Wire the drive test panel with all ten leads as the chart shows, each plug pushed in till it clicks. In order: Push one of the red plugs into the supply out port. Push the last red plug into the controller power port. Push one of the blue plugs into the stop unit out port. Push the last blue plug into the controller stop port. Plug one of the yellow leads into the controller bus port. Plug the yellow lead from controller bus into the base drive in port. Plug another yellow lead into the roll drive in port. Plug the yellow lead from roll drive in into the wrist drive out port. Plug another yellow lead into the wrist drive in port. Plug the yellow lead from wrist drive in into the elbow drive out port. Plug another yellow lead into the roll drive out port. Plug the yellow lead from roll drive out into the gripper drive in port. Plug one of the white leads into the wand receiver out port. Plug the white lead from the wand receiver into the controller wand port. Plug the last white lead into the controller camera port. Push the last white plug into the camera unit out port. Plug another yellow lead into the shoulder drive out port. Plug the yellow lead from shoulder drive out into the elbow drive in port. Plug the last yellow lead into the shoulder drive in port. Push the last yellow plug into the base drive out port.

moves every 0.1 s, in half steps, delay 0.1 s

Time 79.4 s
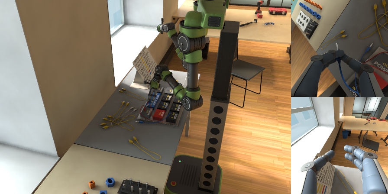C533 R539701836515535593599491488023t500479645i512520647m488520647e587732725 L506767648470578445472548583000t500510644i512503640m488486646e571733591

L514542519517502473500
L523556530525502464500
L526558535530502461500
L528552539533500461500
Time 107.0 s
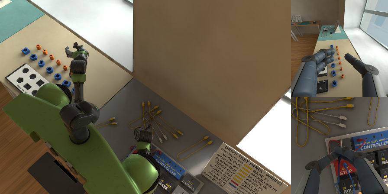C559 R520898409527596511568489427000t500492643i512496642m488512646e506844304 L400810517438535570576508564024t500521645i512481646m488480647e420841398

R571488461489550547500
R569494463492550549500t500517491i500491495m500477488
R568498462495548552500t500512495i500495498m500481491
R567500463499548553500t500506498i500499500m500486494
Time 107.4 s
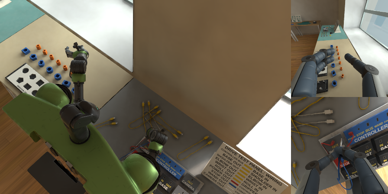C559 R530897403503600500546499411000t500492643i512496642m488512646e506844306 L400810517438535570576508564024t500521645i512481646m488480647e420841398

R565502462504548554500t500506498i500499500
R564502461507548553500i500499499
R565502459509548553500
R563502458512546553500
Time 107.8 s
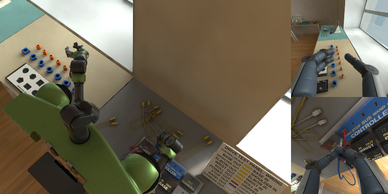C559 R540897398474596505520511403000t500490644i512497643m488512646e507844308 L400810517438535570576508564024t500521645i512481646m488480647e420841398

R563504458516546551500
R560508458519546548500
R556514460521544544500
R547530466519538538500
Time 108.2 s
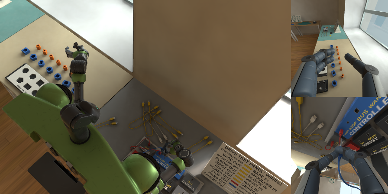C559 R549897392452585522491521403000t500490644i512498643m488512646e508844308 L400810517438535570576508564024t500521645i512481646m488480647e420841398

R537548473518530529500
R525566481511520519500
R514574488507512511500
R505566494
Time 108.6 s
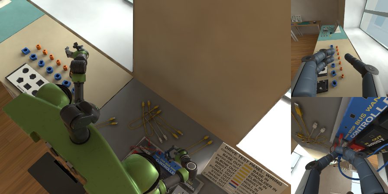C559 R555905388444573538472526408000t500490644i512498643m488512646e509844309 L400810517438535570576508564024t500521645i512481646m488480647e420841398

R501552496m500485493
R500530497500502500500
R498516496
hold
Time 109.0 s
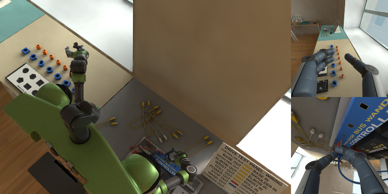C559 R555913388443572540470527408000t500490644i512498643m488512646e512843310 L400810517438535570576508564024t500521645i512481646m488480647e420841398

hold
hold
hold
hold
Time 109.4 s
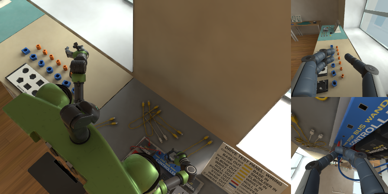C559 R555913388443572540470527408000t500490644i512498643m488512646e512843310 L400810517438535570576508564024t500521645i512481646m488480647e420841398

hold
hold
R501502498494496501500
R506504499489494501500
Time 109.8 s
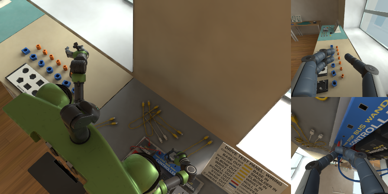C559 R555913388443572540470526408000t500490644i512498643m488512646e512843310 L400810517438535570576508564024t500521645i512481646m488480647e420841398

R508506499484490501500
R508506499484490501500
R503508500487492500500
R496508502
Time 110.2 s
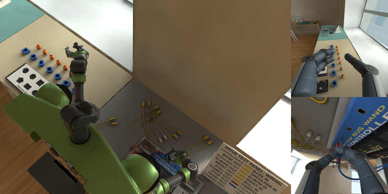C559 R556914388441575531474519405000t500490644i512498643m488512646e515843312 L400810517438535570576508564024t500521645i512481646m488480647e420841398

R490508503497498500500
R489508501
R489508501
R489506501
